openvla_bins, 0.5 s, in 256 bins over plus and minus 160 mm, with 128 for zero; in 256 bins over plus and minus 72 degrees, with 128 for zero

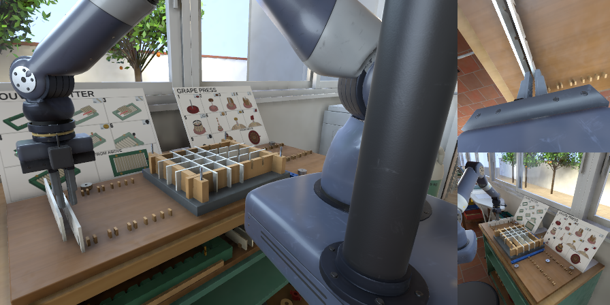R -313 90 494, -1 95 30, 76 -18 62, 9. Base. Camera 317, 2 -96 -29

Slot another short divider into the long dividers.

128 147 134 128 128 128 22 128 128 128
